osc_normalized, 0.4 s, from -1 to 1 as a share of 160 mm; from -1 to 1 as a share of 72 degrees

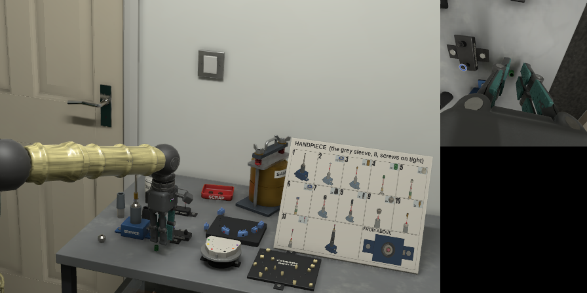R 696 -330 56, 0 0 -100, -57 -82 0, 23. Base. Camera 562 -1902 896, 17 93 -34, 99 -16 5

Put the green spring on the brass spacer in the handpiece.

[-0.001, 0.004, -0.035, 0.000, 0.000, 0.000, 0.58, 0.000, 0.000, 0.000]
